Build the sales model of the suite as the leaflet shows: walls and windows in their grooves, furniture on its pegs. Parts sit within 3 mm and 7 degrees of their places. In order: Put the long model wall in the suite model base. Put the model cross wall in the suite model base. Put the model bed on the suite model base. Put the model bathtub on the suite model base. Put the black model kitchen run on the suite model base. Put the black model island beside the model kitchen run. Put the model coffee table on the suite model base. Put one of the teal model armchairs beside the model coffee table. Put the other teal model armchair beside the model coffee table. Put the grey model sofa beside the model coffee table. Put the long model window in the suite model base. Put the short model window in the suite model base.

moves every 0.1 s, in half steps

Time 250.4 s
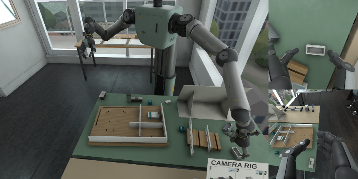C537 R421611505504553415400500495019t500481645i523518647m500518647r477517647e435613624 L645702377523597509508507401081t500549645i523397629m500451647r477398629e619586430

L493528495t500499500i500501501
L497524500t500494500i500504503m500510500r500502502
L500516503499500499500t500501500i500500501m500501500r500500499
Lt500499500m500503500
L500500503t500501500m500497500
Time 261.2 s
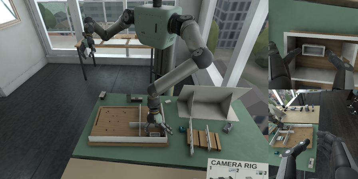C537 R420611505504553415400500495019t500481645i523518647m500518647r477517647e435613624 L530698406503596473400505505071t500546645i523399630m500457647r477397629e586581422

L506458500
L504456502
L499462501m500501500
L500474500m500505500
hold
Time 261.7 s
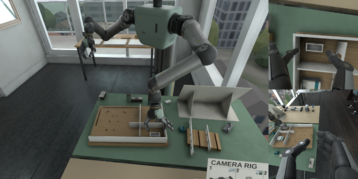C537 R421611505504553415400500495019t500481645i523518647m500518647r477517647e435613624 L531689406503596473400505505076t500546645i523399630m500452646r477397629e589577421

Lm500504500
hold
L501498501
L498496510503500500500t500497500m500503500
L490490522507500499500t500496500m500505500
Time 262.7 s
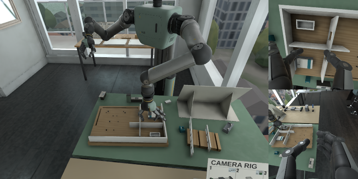C537 R420611505504553415400500495019t500481645i523518647m500518647r477517647e435613624 L522684423504600492400504505059t500540645i523399631m500464646r477398630e582576421

L456484586530498500500t500494499i500499499m500507499r500501500
L456486586530498500500t500501501i500496496m500496501r500498499
L456486588531498502500t500501500r500499500
L456488588531498502500r500499500
L456490588531498502500t500501500i500498498m500498500
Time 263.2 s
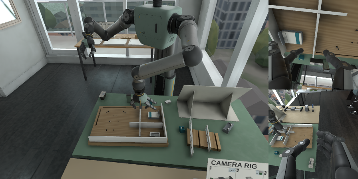C537 R420611505504553415400500495019t500481645i523518647m500518647r477517647e435613624 L508680450504597523400503504057t500538645i523401632m500464647r477397629e573578422

L457492587531498502500
L457492587531498502500
L457494590531498502500i500498498
L457496587531498502500
L459498586531498502500
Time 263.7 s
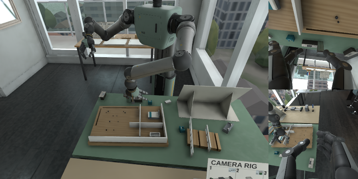C537 R420611506504553415400500495019t500481645i523518647m500518647r477517647e435613624 L496679475503586550400502503058t500539645i523403634m500463647r477398630e563586426

L457502587531498502500i500495495
L459506586530498500500
L463512579528498501500
L471520566523498501500
L482528546515500502500
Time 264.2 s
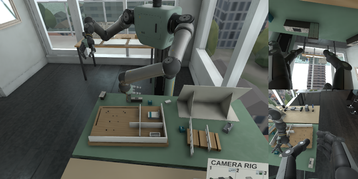C537 R420611506504553415400500495019t500481645i523518647m500518647r477517647e435613624 L486681495502572569400501502058t500539645i523402634m500463647r477398630e552597433

L493530525
L500524508
L503518500501500501500
L504514499
L503510500
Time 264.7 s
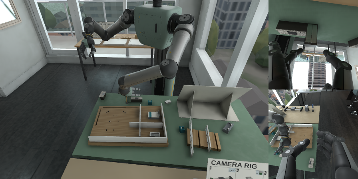C537 R420611505504553415400500495019t500481645i523518647m500518647r477517647e435613624 L485688498502569572400500503058t500539645i523402634m500463647r477398630e550601437

L503506500
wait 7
L504500499
hold
hold
hold
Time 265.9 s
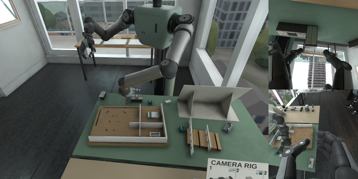C537 R420611506504553415400500495019t500481645i523518647m500518647r477517647e435613624 L485689498502569572400500503058t500539645i523402634m500463647r477398630e550602437

L508504506500504500500t500497500m500504500
L515512511500506500500t500495500m500505500
L514524509500506500500m500505500
L508534506t500499500m500502500
L504532502t500495499i500496497m500508498r500501500
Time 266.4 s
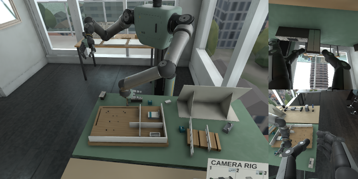C537 R420611506504553415400500495019t500481645i523518647m500518647r477517647e435613624 L487695500505569572400501507050t500535645i523402633m500468647r477398630e548604439

L503522500t500499500i500495496m500502500r500499499
L503508500t500496499m500505499r500499499
Lt500499501m500498501
Lr500497497
hold
Lt500498500m500502500r500498498
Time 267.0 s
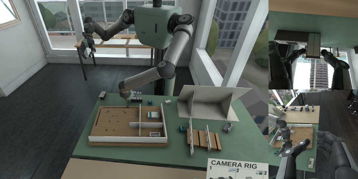C537 R420611506504553415400500495019t500481645i523518647m500518647r477517647e435613624 L487697499505569572400500506045t500532645i523399630m500470647r477400631e547605440

Lt500495500m500506500
Lt500492500m500509500
Lt500489500m500510500
Lt500494500m500502500
Lt500497498m500505498
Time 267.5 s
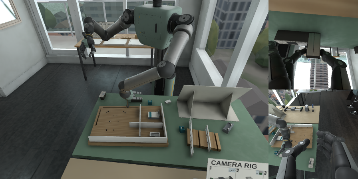C537 R420611506504553415400500495019t500481645i523518647m500518647r477517647e435613624 L487697499505569572400500506033t500526646i523399630m500476647r477400632e547605440

Lt500492497i500501501m500515495r500500499
L503500500t500486495i500505504m500525491r500503502
Lt500484494i500508506m500526490r500506504
Lt500483494i500507506r500505504
Li500506505r500503502
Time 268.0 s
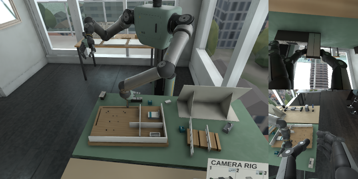C537 R420611506504553415400500495019t500481645i523518647m500518647r477517647e435613624 L487697499505569572400500506030t500525645i523406636m500477646r477410639e547605440

Li500507504r500501501
hold
L503496500i500503502r500502501
L503480500
L501462499500498500500
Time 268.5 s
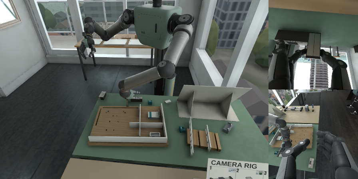C537 R420611506504553415400500495019t500481645i523518647m500518647r477517647e435613624 L487696499505569572400500506030t500525645i523415642m500477646r477412640e547605440

L499448487500488500500r500503502
L498446474500476500500r500504502e550478466
L500454465500468500500
L502466463500464500500
L499474463500462500500r500503501
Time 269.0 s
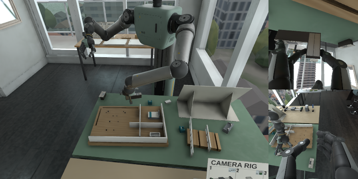C537 R420611505504553415400500495019t500481645i523518647m500518647r477517647e435613624 L486683491486570570402500480030t500525645i523414642m500477646r477416643e562601432

L498478462500462500500
L498482462500462500500r500504502
L498484462501462501500r500504502
L496486463501464501500
L498486462500464500500
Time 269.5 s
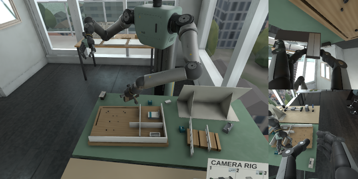C537 R420611506504553415400500495019t500481645i523518647m500518647r477517647e435613624 L483679480462570561415500447030t500525645i523413642m500477646r477422645e580602429

L499488463500462500500
L498488464500462500500
L498490464500462500500
L496490463500464500500
L496492463499464501500
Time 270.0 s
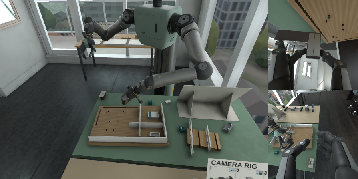C537 R420611505504553415400500495019t500481645i523518647m500518647r477517647e435613624 L482676471445570546437501423030t500525645i523413642m500477646r477422645e593603429

L496492463499462501500
L498492464500462500500
L496492466500462500500
L496494466499462499500
L495494464497464500500
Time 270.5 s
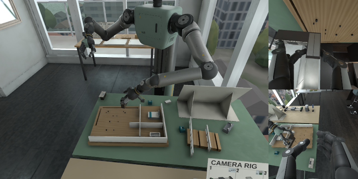C537 R420611505504553415400500495019t500481645i523518647m500518647r477517647e435613624 L479674459432570521472500404030t500525645i523413642m500477646r477422645e601604431

L496494463499464501500
L496494466500462500500
L496496466500462500500e500506503
L495494464499462501500e494506503
L495496464497462500500
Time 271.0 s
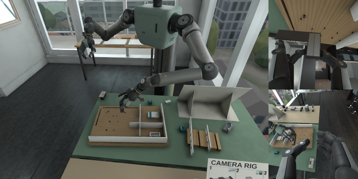C537 R420611505504553415400500495019t500481645i523518647m500518647r477517647e435613624 L478673449428570498504500400030t500525645i523413642m500477646r477422645e603606433

L495496467499464499500
L493496466500464500500
L493498463499462501500
L495498464499462501500
L493498466499462499500
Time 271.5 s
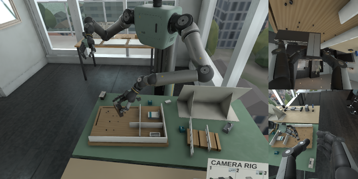C537 R420611505504553415400500495019t500481645i523518647m500518647r477517647e435613624 L475673438434570473538500408030t500525645i523413642m500477646r477422645e599610434

L493498466499462499500
L493498466499464501500
L493500466499464501500
L492500464497462500500
L493500466499462499500
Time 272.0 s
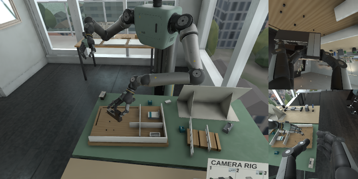C537 R420611505504553415400500495019t500481645i523518647m500518647r477517647e435613624 L473673426450570449571499429030t500525645i523413641m500477646r477422645e590616437

L493500466500464500500
L493502466499464501500
L493502463497462500500
L493502463500462500500
L492504464500462500500
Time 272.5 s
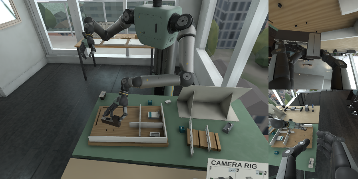C537 R420611505504553415400500495019t500481645i523518647m500518647r477517647e435613624 L471675415471570435591500459030t500525645i523413641m500477646r477422645e578623443

L492506464497462500500
L491506463497464500500
L492508464499466501500
L495512467499468501500
L497518473499474501500
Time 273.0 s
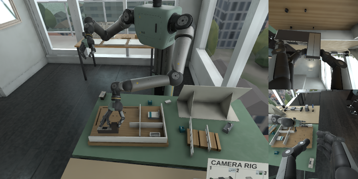C537 R420611506504553415400500495019t500481645i523518647m500518647r477517647e435613624 L468678405494570428600500491030t500525645i523413641m500477646r477422645e563624447

L500524482500482500500
L503526492500490500500
L503524497
L503516500
L504512502
